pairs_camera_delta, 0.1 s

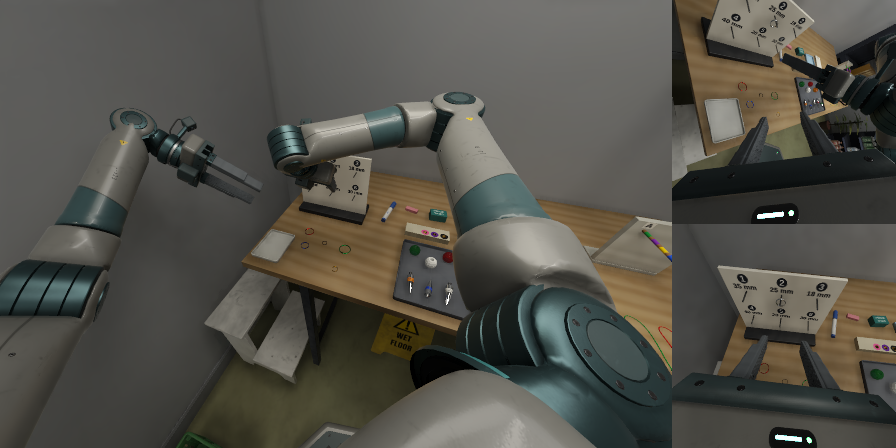R -41 -119 683, 19 9 98, 94 27 -21, 60. L -217 -82 584, 79 43 44, 60 -36 -72, 60. Camera 571, 0 -75 -66

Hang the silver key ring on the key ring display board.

done
